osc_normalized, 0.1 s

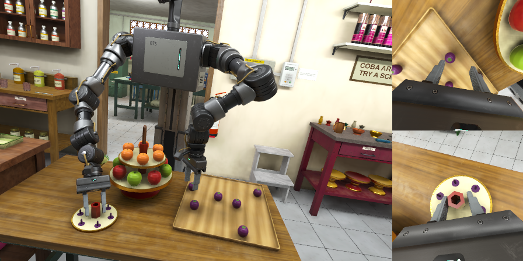R 621 -10 30, 48 46 -74, 69 -72 0, 44. L 420 278 117, 0 0 -100, -72 -69 0, 59. Base. Camera 1208 440 578, -94 -20 -29, -25 96 13

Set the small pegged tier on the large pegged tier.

[0.000, 0.000, 0.000, 0.000, 0.000, 0.000, 0.21, 0.012, 0.037, -0.092, 0.000, 0.000, 0.000, -0.07, 0.000, 0.000, 0.000]
